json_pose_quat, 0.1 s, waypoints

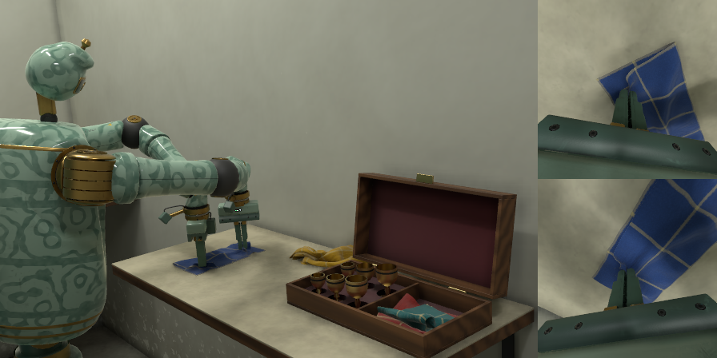R 580 -10 23, 1 -2 -100, -81 59 -2, 2. L 431 -38 21, 1 1 -100, 60 80 1, 2. Base. Camera -373 -1504 586, 57 80 -21, 80 -59 -8
{"right": {"position": [0.580, -0.010, 0.023], "rotation": [0.002, -0.454, 0.891, -0.010], "gripper": 0.002}, "left": {"position": [0.431, -0.038, 0.021], "rotation": [0.002, 0.315, 0.949, 0.004], "gripper": 0.002}, "base": [0.000, 0.000, 0.000]}

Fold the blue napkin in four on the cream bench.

{"right": {"position": [0.577, -0.011, 0.021], "rotation": [0.001, -0.452, 0.892, -0.009], "gripper": 0.005}, "left": {"position": [0.429, -0.038, 0.019], "rotation": [0.002, 0.314, 0.949, 0.003], "gripper": 0.000}}
